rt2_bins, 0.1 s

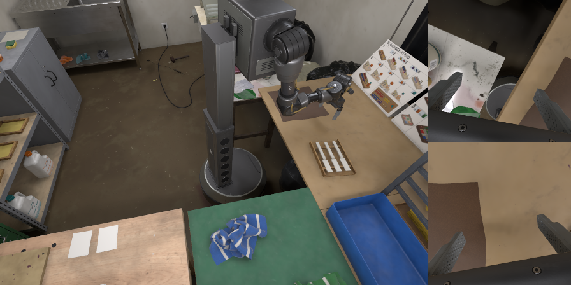R 483 -223 921, -1 0 -100, 0 -100 0, 110. L 553 233 938, -1 0 -100, 0 -100 0, 110. Base. Camera -463 -912 1864, 21 60 -77, 93 -37 -4

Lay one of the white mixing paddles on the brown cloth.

0 128 127 128 128 128 128 0 128 127 128 128 128 128 0 128 128 128
